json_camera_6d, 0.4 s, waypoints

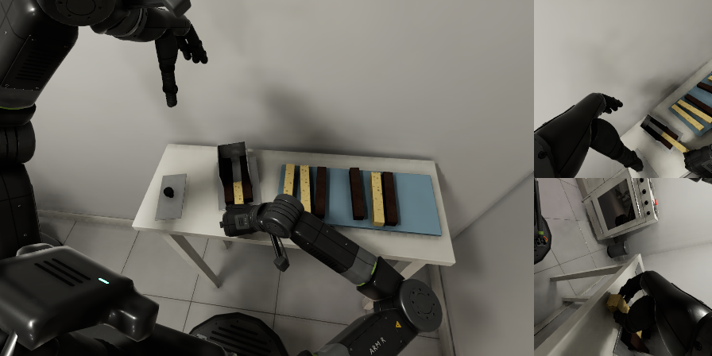R -69 126 782, -1 8 100, -99 16 -3, 20, tips 15 30 124, 23 65 125, 6 65 125, -10 43 56, -22 42 51. L -139 -175 496, 8 56 83, -28 81 -52, 96, tips 15 12 123, 21 -106 124, 4 -106 125, -13 -107 122, -28 -104 102. Base. Camera 742, -8 -56 -83
{"right": {"position": [-0.069, 0.126, 0.782], "rotation": [0.162, 0.984, -0.079, -0.987, 0.161, -0.027], "gripper": 0.020, "thumb": [0.015, 0.030, 0.124], "index": [0.023, 0.065, 0.125], "middle": [0.006, 0.065, 0.125], "ring": [-0.010, 0.043, 0.056], "little": [-0.022, 0.042, 0.051]}, "left": {"position": [-0.139, -0.175, 0.496], "rotation": [0.956, 0.191, -0.221, -0.281, 0.807, -0.519], "gripper": 0.096, "thumb": [0.015, 0.012, 0.123], "index": [0.021, -0.106, 0.124], "middle": [0.004, -0.106, 0.125], "ring": [-0.013, -0.107, 0.122], "little": [-0.028, -0.104, 0.102]}, "base": [0.000, 0.000, 0.000]}

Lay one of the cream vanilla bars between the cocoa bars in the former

{"right": {"position": [-0.072, 0.117, 0.789], "rotation": [0.164, 0.984, -0.073, -0.986, 0.162, -0.024], "gripper": 0.005, "thumb": [0.018, 0.059, 0.112], "index": [0.021, 0.050, 0.120], "middle": [0.005, 0.052, 0.119], "ring": [-0.010, 0.043, 0.055], "little": [-0.021, 0.041, 0.051]}, "left": {"position": [-0.138, -0.175, 0.496], "rotation": [0.957, 0.192, -0.219, -0.281, 0.807, -0.520], "gripper": 0.096, "thumb": [0.015, 0.012, 0.123], "index": [0.021, -0.106, 0.124], "middle": [0.004, -0.106, 0.125], "ring": [-0.013, -0.107, 0.122], "little": [-0.028, -0.104, 0.102]}, "base": [0.000, 0.000, 0.000]}
